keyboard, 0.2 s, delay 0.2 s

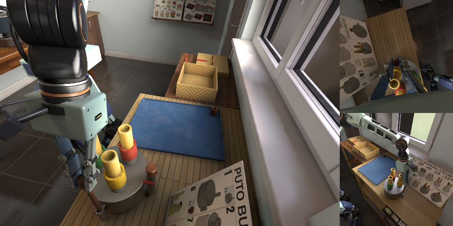R -157 328 164, -5 97 -25, -98 0 21, 19. Base. Camera 586, 4 66 75, 100 -6 0

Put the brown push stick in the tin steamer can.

> d1 f15 x19
